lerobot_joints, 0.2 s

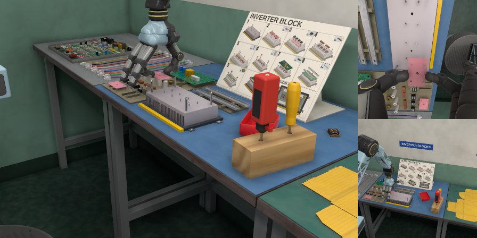R joints 40 31 28 115 -22 40 -173, 618 -172 97, -1 1 -100, -100 10 1, 35, tips 0 -31 158, 30 111 167, 0 28 160, -30 111 168. Torso joints 460. Base. Camera -87 -1140 457, 58 71 -40, 78 -63 0
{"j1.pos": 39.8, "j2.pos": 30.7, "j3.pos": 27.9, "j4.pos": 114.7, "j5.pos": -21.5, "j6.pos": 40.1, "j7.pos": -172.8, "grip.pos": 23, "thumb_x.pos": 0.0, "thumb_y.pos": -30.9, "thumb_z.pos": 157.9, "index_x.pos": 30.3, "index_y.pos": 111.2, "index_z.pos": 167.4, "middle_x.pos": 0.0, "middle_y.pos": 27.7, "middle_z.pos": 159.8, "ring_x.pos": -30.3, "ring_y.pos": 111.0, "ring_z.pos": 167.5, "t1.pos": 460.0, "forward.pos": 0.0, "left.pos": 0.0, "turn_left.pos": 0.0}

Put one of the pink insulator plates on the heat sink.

{"j1.pos": 43.6, "j2.pos": 35.0, "j3.pos": 29.7, "j4.pos": 112.1, "j5.pos": -26.4, "j6.pos": 39.8, "j7.pos": -171.9, "grip.pos": 14, "thumb_x.pos": 0.0, "thumb_y.pos": -28.2, "thumb_z.pos": 156.5, "index_x.pos": 30.3, "index_y.pos": 111.4, "index_z.pos": 167.0, "middle_x.pos": 0.0, "middle_y.pos": 22.7, "middle_z.pos": 157.7, "ring_x.pos": -30.3, "ring_y.pos": 111.4, "ring_z.pos": 167.5, "t1.pos": 460.0, "forward.pos": -0.1, "left.pos": 0.0, "turn_left.pos": 0.0}
